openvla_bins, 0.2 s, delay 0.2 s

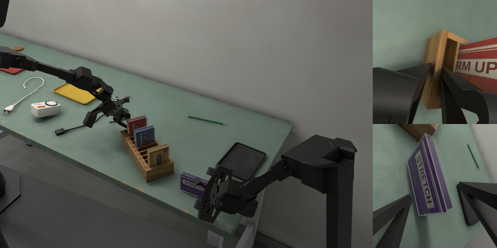R 56 182 1020, -19 -2 98, 36 -93 4, 66. L -199 16 1261, 54 73 42, 42 21 -89, 13. Camera 1603, 2 -81 -58

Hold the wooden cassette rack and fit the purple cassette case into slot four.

132 127 127 90 114 143 254 128 128 128 128 128 128 12
